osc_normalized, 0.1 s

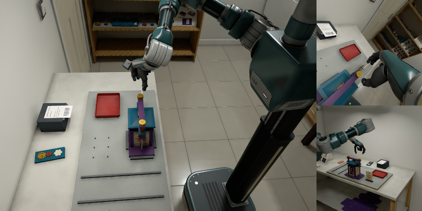R 499 -172 297, -1 -1 -100, 31 -95 0, 54, tips 15 11 124, 24 79 126, 6 82 125, -10 40 66, -21 39 60. Base. Camera 609 552 916, -18 -68 -71, -98 20 6

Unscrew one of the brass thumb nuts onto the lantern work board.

[0.000, 0.004, -0.014, 0.000, 0.000, 0.000, 0.23, 0.000, 0.012, 0.000, 0.000, 0.023, 0.000, 0.000, -0.024, 0.000, 0.000, 0.000, 0.000, 0.000, 0.000, 0.000, 0.000, 0.000, 0.000]
